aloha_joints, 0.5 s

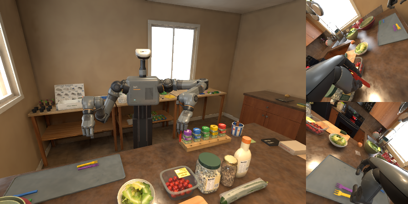R joints 7 26 11 129 30 -98 7, 504 -343 202, 1 1 -100, 100 7 1, 16, tips 18 24 108, 26 68 109, 6 44 75, -13 40 67. L joints 53 89 -55 126 79 -47 19, 550 214 230, 1 0 -100, -81 59 -1, 0, tips 17 -35 123, 24 -57 125, 6 -45 63, -14 -43 56. Torso joints 786. Base. Camera 1347 -65 701, -94 11 -32, 12 99 1
[0.919, 1.553, -0.955, 2.203, 1.387, -0.818, 0.340, 0.00, 0.017, -0.035, 0.123, 0.024, -0.057, 0.125, 0.006, -0.045, 0.063, -0.014, -0.043, 0.056, 0.117, 0.454, 0.194, 2.244, 0.529, -1.708, 0.122, 0.16, 0.018, 0.024, 0.108, 0.026, 0.068, 0.109, 0.006, 0.044, 0.075, -0.013, 0.040, 0.067, 0.786, 0.000, 0.000, 0.000]

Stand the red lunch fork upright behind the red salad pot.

[0.747, 1.882, -0.891, 2.038, 2.118, -0.719, -0.533, 0.00, 0.021, -0.051, 0.118, 0.022, -0.041, 0.118, 0.006, -0.045, 0.063, -0.013, -0.043, 0.056, 0.116, 0.454, 0.193, 2.245, 0.527, -1.708, 0.123, 0.17, 0.017, 0.023, 0.107, 0.026, 0.068, 0.109, 0.006, 0.044, 0.075, -0.013, 0.040, 0.067, 0.786, 0.000, 0.000, 0.000]
